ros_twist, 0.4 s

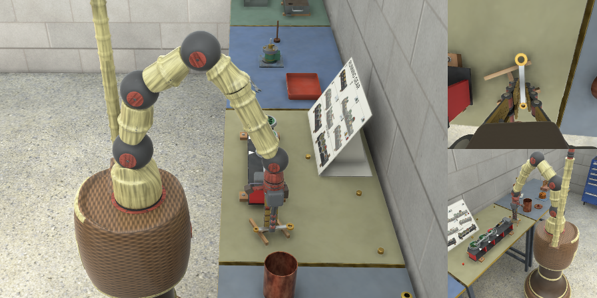R 467 -117 47, 0 1 -100, -2 -100 -1, 12. Base. Camera 135 -1421 1345, 11 80 -59, 99 -14 -1

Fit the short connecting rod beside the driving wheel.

twist: {linear: {x: 0.004, y: 0.023, z: 0.210}, angular: {x: 0.00, y: -0.01, z: 0.15}}
gripper: {position: 0.000}
cmd_vel: {linear: {x: 0.000, y: 0.000}, angular: {z: 0.000}}
